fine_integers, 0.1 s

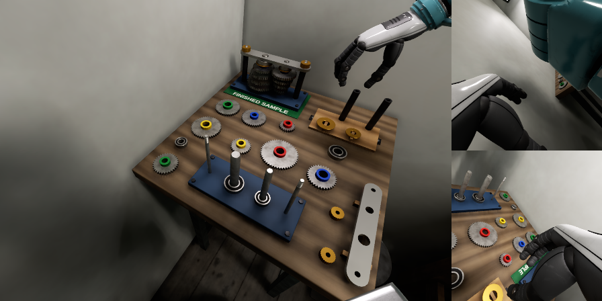R 511 -426 170, 1 5 -100, 44 90 5, 42, tips 15 19 124, 24 76 126, 6 75 125. L 151 360 206, 42 -23 -88, -77 42 -48, 96, tips 15 12 123, 21 -106 124, 4 -106 125. Base. Head -16 50. Camera 178 -21 432, 62 -18 -76, -27 -96 0
51113,-42557,17024,-7118,-30571,-779,4161,1537,1856,12440,2368,7561,12558,598,7474,12501,15128,36047,20570,-14348,24263,-6194,9600,1514,1197,12310,2121,-10565,12424,410,-10619,12530,0,0,0,-2777,8684

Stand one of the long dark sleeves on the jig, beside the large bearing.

53596,-46950,15626,-8210,-30416,-648,4182,1551,1854,12443,2377,7540,12558,594,7481,12498,15123,36049,20568,-14348,24265,-6186,9600,1513,1196,12310,2122,-10565,12424,411,-10619,12530,-11,-9,-1,-2775,8684
